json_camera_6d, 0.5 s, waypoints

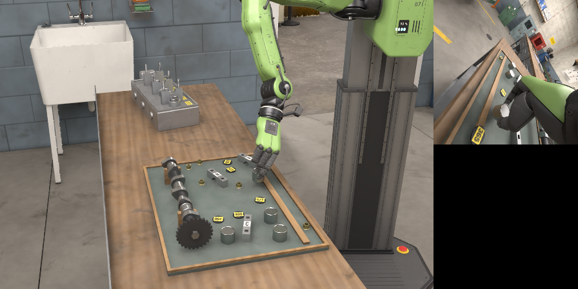R 113 70 1359, -34 86 38, 5 43 -90, 16, tips 15 26 124, 15 68 125, 7 45 63, -10 43 56. Base. Camera 1562, -1 -90 -43
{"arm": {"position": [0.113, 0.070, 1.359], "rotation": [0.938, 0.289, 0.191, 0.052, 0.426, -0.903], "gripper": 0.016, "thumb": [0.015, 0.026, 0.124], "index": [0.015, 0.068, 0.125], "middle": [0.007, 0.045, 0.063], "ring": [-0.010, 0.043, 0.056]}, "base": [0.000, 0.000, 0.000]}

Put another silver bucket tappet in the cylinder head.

{"arm": {"position": [0.112, -0.047, 1.304], "rotation": [0.938, 0.290, 0.191, 0.052, 0.427, -0.903], "gripper": 0.000, "thumb": [0.016, 0.042, 0.120], "index": [0.017, 0.052, 0.121], "middle": [0.007, 0.045, 0.063], "ring": [-0.010, 0.043, 0.055]}, "base": [0.000, 0.000, 0.000]}
